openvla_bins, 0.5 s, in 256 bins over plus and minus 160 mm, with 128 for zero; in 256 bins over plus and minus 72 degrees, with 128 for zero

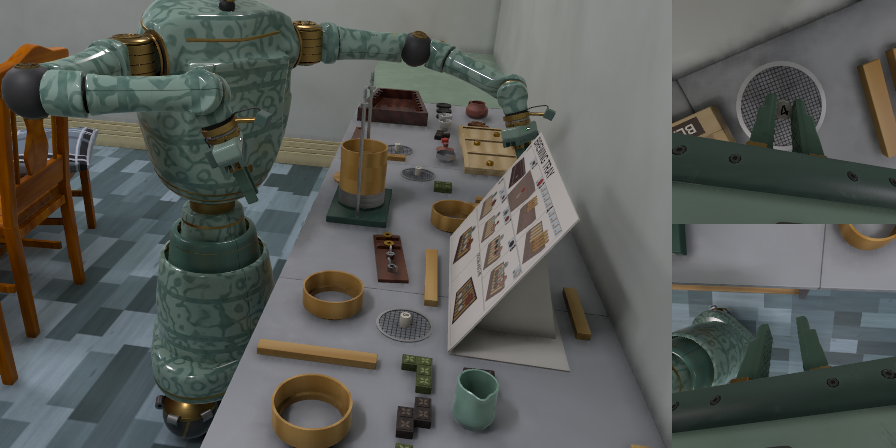R -163 -60 1171, 34 82 46, 11 45 -89, 28. L 511 -146 1626, 24 96 17, -69 29 -66, 17. Base. Camera 618, 4 -90 -44

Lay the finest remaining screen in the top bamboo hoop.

128 128 128 128 128 128 64 90 92 83 127 162 144 0 128 128 128
